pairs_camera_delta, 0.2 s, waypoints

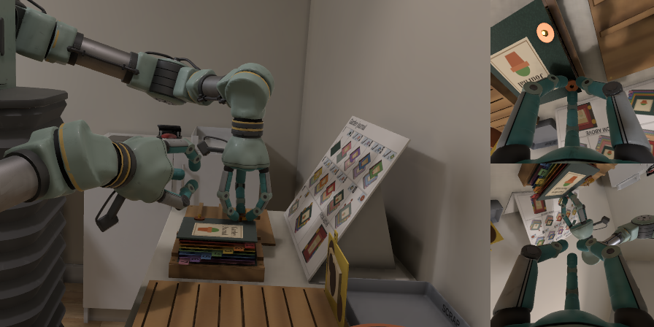R -90 18 817, 48 10 87, -36 -88 30, 17, tips 0 -16 146, 14 8 147, -14 8 147. L -6 94 1023, -6 98 19, -14 -19 97, 16, tips 0 15 146, 14 -8 146, -14 -8 146. Base. Camera 1168, 6 -98 -18

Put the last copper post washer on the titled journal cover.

R: position x=+0 y=+0 z=+0 grip=+1 thumb thumb_x=+0 thumb_y=+0 thumb_z=+1 index index_x=+0 index_y=+0 index_z=+0 middle middle_x=+0 middle_y=+0 middle_z=+0 | L: position x=+0 y=+4 z=+1 rotation rx=+0.1 ry=+0.1 rz=+0.0 grip=-14 thumb thumb_x=+0 thumb_y=-1 thumb_z=-1 index index_x=-2 index_y=+1 index_z=-1 middle middle_x=+1 middle_y=+1 middle_z=-1 | base forward=+0 left=+0 turn_left=+0.0
